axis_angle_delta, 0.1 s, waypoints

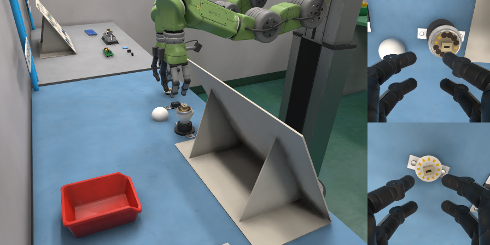R 591 -4 72, 0 0 -100, -44 90 0, 31, tips 18 -24 147, 18 23 147, -18 24 147, -18 -23 147. L 624 261 140, 0 0 -100, -17 99 0, 30, tips 19 23 147, 18 -23 147, -18 -22 147, -18 23 147. Base. Camera 842 1087 515, -25 -83 -50, -96 29 0

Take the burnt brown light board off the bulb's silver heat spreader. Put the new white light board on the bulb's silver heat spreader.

right position: 0.0 0.0 0.0; gripper: 3.1; thumb: 0.0 0.0 0.0; index: 0.0 0.0 0.0; middle: 0.0 0.0 0.0; ring: 0.0 0.0 0.0
left position: -0.3 1.0 -0.2; rotation: 0.01 0.05 -1.00 1.9; gripper: 3.1; thumb: 0.0 0.1 0.0; index: 0.0 -0.1 0.0; middle: 0.0 0.0 0.0; ring: 0.0 0.1 0.0
